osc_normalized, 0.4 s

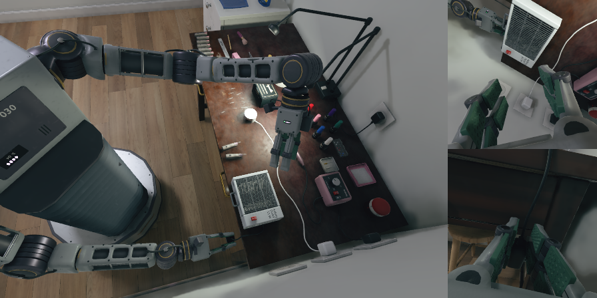R 721 124 638, 70 70 -17, 69 -72 -13, 23. L 732 344 996, 31 -48 -82, 10 87 -48, 60. Camera 694 18 1549, -19 41 -89, 85 52 7

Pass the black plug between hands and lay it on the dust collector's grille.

[-0.088, -0.003, 0.202, 0.000, 0.000, 0.000, 0.98, 0.000, 0.000, 0.000, 0.000, 0.000, 0.000, -0.07]
